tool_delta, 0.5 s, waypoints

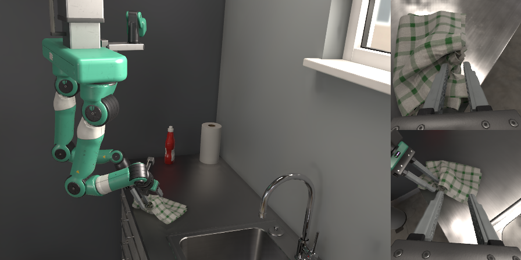R -121 772 1436, 18 68 72, 95 8 -31, 44. L -171 897 1555, 55 76 -34, -52 0 -85, 27. Base. Camera 927, 2 33 94, 100 -6 0

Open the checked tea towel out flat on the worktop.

R500500500 L501500496500500500507
